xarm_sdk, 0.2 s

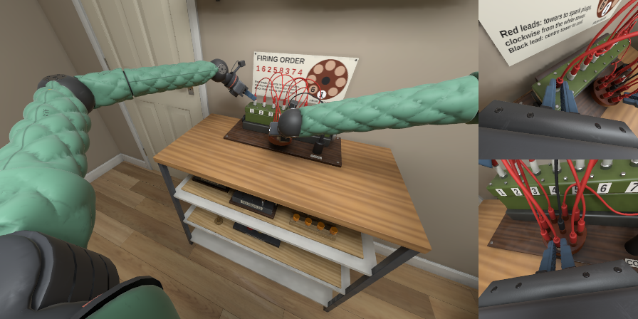R 780 139 934, 73 27 -62, 35 -94 0, 10. L 929 321 1013, 52 -59 -61, -76 -65 -2, 11. Base. Camera 133 37 1307, 71 32 -63, 41 -91 0
right.set_servo_cartesian([780.4, 139.0, 934.2, 179.9, -51.4, 20.3])
right.set_gripper_position(81)
left.set_servo_cartesian([929.1, 321.1, 1013.3, -178.5, -52.1, -50.3])
left.set_gripper_position(82)
base.move(0.0, 0.0, 0.0)

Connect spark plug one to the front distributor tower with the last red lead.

right.set_servo_cartesian([779.9, 138.2, 910.4, 180.2, -49.0, 20.3])
right.set_gripper_position(4)
left.set_servo_cartesian([928.6, 320.3, 988.2, -180.2, -49.6, -49.4])
left.set_gripper_position(3)
base.move(-0.1, 0.0, 0.0)
